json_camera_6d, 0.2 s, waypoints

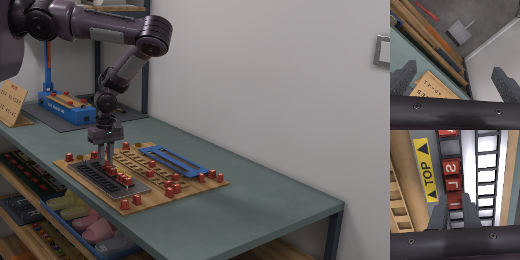R -299 104 1661, -5 95 31, -78 16 -61, 19. L -911 -304 1822, -6 95 31, -99 -9 11, 110. Base. Camera 683, 5 -95 -31
{"right": {"position": [-0.299, 0.104, 1.661], "rotation": [0.625, 0.267, -0.733, -0.779, 0.156, -0.607], "gripper": 0.019}, "left": {"position": [-0.911, -0.304, 1.822], "rotation": [-0.128, 0.297, -0.946, -0.990, -0.092, 0.105], "gripper": 0.110}, "base": [0.000, 0.000, 0.000]}

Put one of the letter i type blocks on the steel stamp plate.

{"right": {"position": [-0.298, 0.107, 1.663], "rotation": [0.625, 0.267, -0.733, -0.779, 0.156, -0.607], "gripper": 0.000}, "left": {"position": [-0.911, -0.304, 1.822], "rotation": [-0.128, 0.298, -0.946, -0.990, -0.092, 0.105], "gripper": 0.110}, "base": [0.000, 0.000, 0.000]}
